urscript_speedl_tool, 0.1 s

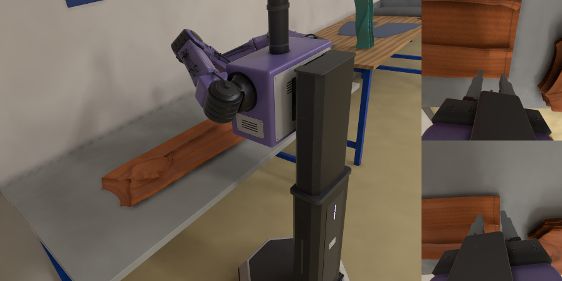R -67 678 1500, 0 100 0, 63 0 78, 39. L 48 678 1336, 0 100 0, 81 0 58, 38. Base. Camera 1557, -6 50 86, 99 13 0

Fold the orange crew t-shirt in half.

speedl(in_tool([0.002, -0.002, 0.044, 0.00, -0.01, 0.16]), a=5) # right
rq_move(149) # right
speedl(in_tool([-0.005, 0.051, 0.041, 0.02, -0.02, -0.23]), a=5) # left
rq_move(152) # left
set_base([0.000, 0.000, 0.00])
